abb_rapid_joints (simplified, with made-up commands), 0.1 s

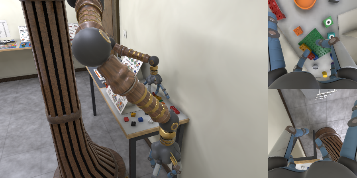R joints 106 82 -140 98 70 -42 -122, 257 -690 118, 0 1 -100, -59 81 1, 41, tips 0 -31 179, 146 0 157, 0 30 179, -145 0 159. L joints 37 38 -95 84 38 -79 79, 596 46 85, 3 -5 -100, -90 -43 -1, 39, tips 0 29 178, 137 0 165, -1 -29 178, -137 0 165. Torso joints 613. Base. Camera -111 -1227 864, 34 82 -45, 92 -38 0
T_ROB_R: MoveAbsJ [105.9,82.3,-140.4,97.5,70.1,-42.4,-121.8], v10, fine, tool0;
T_ROB_R: g_MoveTo 41.2;
T_ROB_R: Set_thumb [0.0,-30.6,179.2];
T_ROB_R: Set_index [146.1,0.0,157.4];
T_ROB_R: Set_middle [-0.1,30.2,179.0];
T_ROB_R: Set_ring [-144.5,0.3,159.0];
T_ROB_L: MoveAbsJ [37.3,37.9,-95.0,84.5,38.4,-78.8,78.9], v10, fine, tool0;
T_ROB_L: g_MoveTo 38.7;
T_ROB_L: Set_thumb [0.0,29.3,178.4];
T_ROB_L: Set_index [137.2,0.0,164.8];
T_ROB_L: Set_middle [-0.7,-28.9,178.1];
T_ROB_L: Set_ring [-136.6,0.0,164.6];
Set_torso [613.5];
Set_base [0.0,0.0,0.0];

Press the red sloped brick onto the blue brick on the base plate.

T_ROB_R: MoveAbsJ [105.8,82.4,-140.4,97.7,69.7,-42.4,-121.6], v20, fine, tool0;
T_ROB_R: g_MoveTo 41.6;
T_ROB_R: Set_thumb [0.0,-31.4,179.2];
T_ROB_R: Set_index [146.3,0.0,157.1];
T_ROB_R: Set_middle [0.4,30.5,178.9];
T_ROB_R: Set_ring [-146.1,0.3,157.6];
T_ROB_L: MoveAbsJ [34.5,34.8,-94.6,86.9,34.6,-78.6,86.4], v400, fine, tool0;
T_ROB_L: g_MoveTo 39.9;
T_ROB_L: Set_thumb [0.0,29.1,178.1];
T_ROB_L: Set_index [144.7,0.0,158.7];
T_ROB_L: Set_middle [-0.6,-29.4,178.2];
T_ROB_L: Set_ring [-144.5,0.0,158.7];
Set_torso [612.6];
